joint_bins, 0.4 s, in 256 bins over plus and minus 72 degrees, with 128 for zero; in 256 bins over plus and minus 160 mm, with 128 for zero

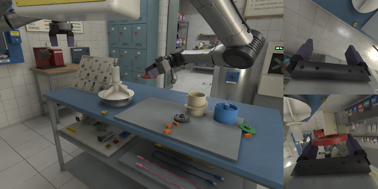R joints 29 44 -57 103 111 -67 96, 361 -112 239, -37 81 -46, -91 -42 0, 82. L joints 1 64 -4 144 72 -109 52, 289 344 375, 0 0 -100, 0 -100 0, 94. Torso joints 508. Base. Camera -438 -314 404, 90 27 -33, 29 -96 1

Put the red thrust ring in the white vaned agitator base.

138 113 125 128 115 140 155 211 128 128 128 128 128 128 128 255 128 128 128 128
